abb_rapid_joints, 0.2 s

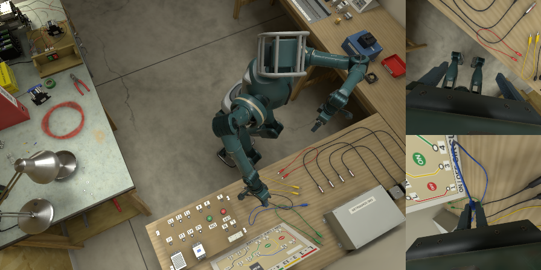R joints 1 139 -43 125 -59 1 -78, 378 -482 109, 60 -5 -80, -78 17 -60, 11. L joints 111 13 -79 99 -67 102 -90, 352 -14 249, 0 0 -100, 0 -100 0, 110. Torso joints 322. Base. Camera 291 -876 1532, -24 31 -92, 77 63 1
T_ROB_R: MoveAbsJ [1.4,139.2,-43.0,125.1,-59.0,1.2,-77.5], vmax, fine, tool0;
T_ROB_R: g_MoveTo 10.8;
T_ROB_L: MoveAbsJ [110.6,12.7,-78.7,98.6,-67.2,101.8,-89.6], vmax, fine, tool0;
T_ROB_L: g_MoveTo 110.0;
Set_torso [321.5];
Set_base [0.0,0.0,0.0];

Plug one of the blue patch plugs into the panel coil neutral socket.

T_ROB_R: MoveAbsJ [5.3,140.6,-53.3,124.8,-68.0,-3.0,-86.4], vmax, fine, tool0;
T_ROB_R: g_MoveTo 0.0;
